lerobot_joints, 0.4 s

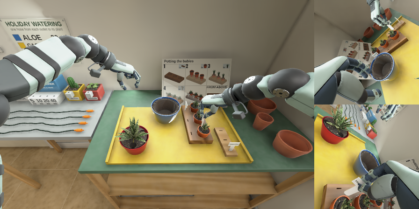R joints 139 58 59 106 51 -25 -76, 495 -218 179, 2 6 -100, 69 73 6, 0, tips 12 36 103, 20 43 106, 6 44 105, -8 35 48. L joints 132 18 45 58 16 -62 -76, 605 80 263, 6 -8 -99, -28 96 -10, 36, tips 13 -15 104, 20 -64 105, 5 -64 105, -8 -34 55. Torso joints 626. Base. Camera 139 -6 549, 76 -4 -64, -6 -100 0
{"right_j1.pos": 138.9, "right_j2.pos": 58.1, "right_j3.pos": 59.3, "right_j4.pos": 106.0, "right_j5.pos": 51.1, "right_j6.pos": -25.0, "right_j7.pos": -76.2, "right_grip.pos": 0, "right_thumb_x.pos": 12.2, "right_thumb_y.pos": 35.9, "right_thumb_z.pos": 103.3, "right_index_x.pos": 19.7, "right_index_y.pos": 43.2, "right_index_z.pos": 105.6, "right_middle_x.pos": 5.5, "right_middle_y.pos": 44.4, "right_middle_z.pos": 104.6, "right_ring_x.pos": -8.3, "right_ring_y.pos": 34.8, "right_ring_z.pos": 48.0, "left_j1.pos": 132.3, "left_j2.pos": 17.5, "left_j3.pos": 45.2, "left_j4.pos": 58.3, "left_j5.pos": 15.9, "left_j6.pos": -61.7, "left_j7.pos": -75.9, "left_grip.pos": 44, "left_thumb_x.pos": 12.6, "left_thumb_y.pos": -15.3, "left_thumb_z.pos": 104.3, "left_index_x.pos": 20.0, "left_index_y.pos": -63.5, "left_index_z.pos": 105.4, "left_middle_x.pos": 5.2, "left_middle_y.pos": -63.6, "left_middle_z.pos": 104.9, "left_ring_x.pos": -8.2, "left_ring_y.pos": -33.7, "left_ring_z.pos": 55.2, "t1.pos": 626.3, "forward.pos": 0.0, "left.pos": 0.0, "turn_left.pos": 0.0}

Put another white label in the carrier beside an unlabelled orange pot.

{"right_j1.pos": 124.0, "right_j2.pos": 42.8, "right_j3.pos": 54.4, "right_j4.pos": 78.7, "right_j5.pos": 36.5, "right_j6.pos": -46.6, "right_j7.pos": -100.9, "right_grip.pos": 0, "right_thumb_x.pos": 18.9, "right_thumb_y.pos": 71.1, "right_thumb_z.pos": 78.5, "right_index_x.pos": 13.9, "right_index_y.pos": 22.0, "right_index_z.pos": 93.7, "right_middle_x.pos": 3.6, "right_middle_y.pos": 25.4, "right_middle_z.pos": 92.6, "right_ring_x.pos": -8.3, "right_ring_y.pos": 35.3, "right_ring_z.pos": 47.5, "left_j1.pos": 132.4, "left_j2.pos": 17.6, "left_j3.pos": 45.3, "left_j4.pos": 58.3, "left_j5.pos": 15.9, "left_j6.pos": -61.7, "left_j7.pos": -75.9, "left_grip.pos": 45, "left_thumb_x.pos": 12.6, "left_thumb_y.pos": -15.1, "left_thumb_z.pos": 104.1, "left_index_x.pos": 19.6, "left_index_y.pos": -63.6, "left_index_z.pos": 105.2, "left_middle_x.pos": 5.1, "left_middle_y.pos": -63.6, "left_middle_z.pos": 104.9, "left_ring_x.pos": -8.3, "left_ring_y.pos": -34.0, "left_ring_z.pos": 54.6, "t1.pos": 626.3, "forward.pos": 0.0, "left.pos": 0.0, "turn_left.pos": 0.0}
